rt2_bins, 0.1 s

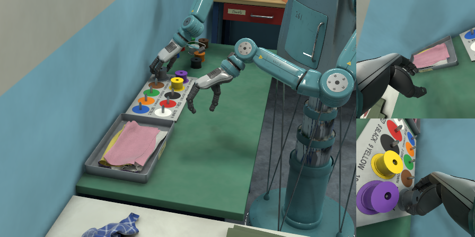R 494 -404 43, 13 -38 -91, 94 33 0, 42, tips 15 17 124, 22 74 126, 4 74 125. L 554 109 148, 13 0 -99, -99 5 -13, 50, tips 15 -15 124, 21 -79 125, 4 -79 125. Base. Camera 1188 1389 917, -34 -80 -49, -92 38 2

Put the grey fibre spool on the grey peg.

0 128 128 126 128 128 128 183 128 128 128 128 128 128 128 128 128 128 128 128 128 128 128 122 128 128 128 128 128 128 128 128 128 128 128 128
